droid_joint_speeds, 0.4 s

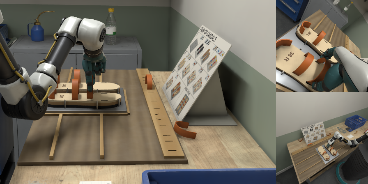R joints 20 6 109 22 -95 -22, 504 -208 98, 2 -2 -100, 86 50 0, 72, tips 15 4 124, 23 91 126, 6 91 125, -10 42 56, -22 42 51. Torso joints 444. Base. Camera -787 -993 525, 87 41 -29, 43 -90 3

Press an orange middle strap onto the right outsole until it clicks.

[0.00, 0.00, -0.02, 0.00, 0.01, 0.00, 0.40, 0.000, 0.000, 0.000, 0.000, 0.000, 0.000, 0.000, 0.000, 0.000, 0.000, 0.000, 0.000, 0.000, 0.000, 0.000, 0.000, 0.000, 0.000, 0.000]
